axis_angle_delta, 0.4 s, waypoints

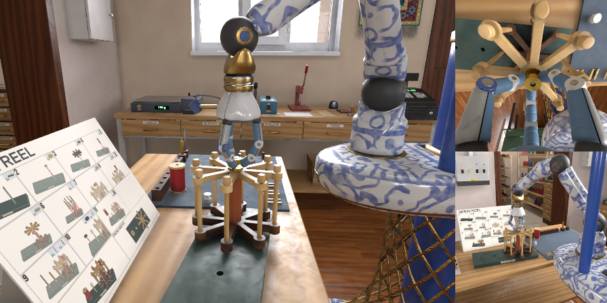R 446 254 195, 0 0 -100, -54 -84 0, 20, tips 0 -17 144, 19 11 146, -12 7 146. Base. Camera 420 903 405, 7 -96 -28, -100 -7 0

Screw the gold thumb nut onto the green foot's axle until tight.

position: 0.1 0.1 0.0; rotation: 0.01 0.00 -1.00 39.7; gripper: 0.5; thumb: 0.0 0.7 -0.3; index: -1.6 -0.8 -0.8; middle: 1.8 -0.7 -1.1
base: 0.0 0.0 0.0
